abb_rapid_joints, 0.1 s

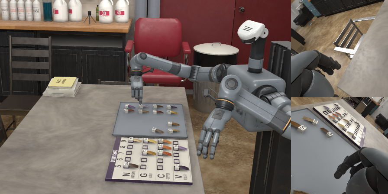R joints 13 71 7 89 109 -96 -68, 489 -458 845, 1 4 -100, 23 97 4, 23, tips 16 19 123, 26 73 125, 6 44 75, -13 40 66. L joints -11 82 35 134 64 -105 72, 434 442 1003, 0 0 -100, -71 -70 0, 96, tips 17 13 122, 29 -106 123, 6 -107 125, -18 -107 121. Torso joints 507. Base. Camera 944 1599 1633, -22 -91 -34, -97 22 2
T_ROB_R: MoveAbsJ [13.0,71.2,7.2,88.6,108.8,-96.3,-67.8], vmax, fine, tool0;
T_ROB_R: g_MoveTo 22.6;
T_ROB_R: Set_thumb [16.2,19.2,123.1];
T_ROB_R: Set_index [25.9,73.1,124.8];
T_ROB_R: Set_middle [5.6,43.5,74.6];
T_ROB_R: Set_ring [-13.1,40.1,66.3];
T_ROB_L: MoveAbsJ [-11.1,82.3,35.0,133.7,63.8,-104.6,71.6], vmax, fine, tool0;
T_ROB_L: g_MoveTo 96.0;
T_ROB_L: Set_thumb [17.0,12.7,122.0];
T_ROB_L: Set_index [29.1,-106.0,123.5];
T_ROB_L: Set_middle [5.6,-106.9,124.6];
T_ROB_L: Set_ring [-18.0,-107.0,121.0];
Set_torso [506.5];
Set_base [0.0,0.0,0.0];

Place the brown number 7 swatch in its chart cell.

T_ROB_R: MoveAbsJ [13.2,70.9,6.8,86.9,108.5,-97.2,-70.0], vmax, fine, tool0;
T_ROB_R: g_MoveTo 22.2;
T_ROB_R: Set_thumb [16.3,19.2,123.0];
T_ROB_R: Set_index [26.1,73.1,124.8];
T_ROB_R: Set_middle [5.6,43.7,74.0];
T_ROB_R: Set_ring [-13.3,40.2,65.7];
T_ROB_L: MoveAbsJ [-11.1,82.4,35.0,133.7,63.7,-104.5,71.6], vmax, fine, tool0;
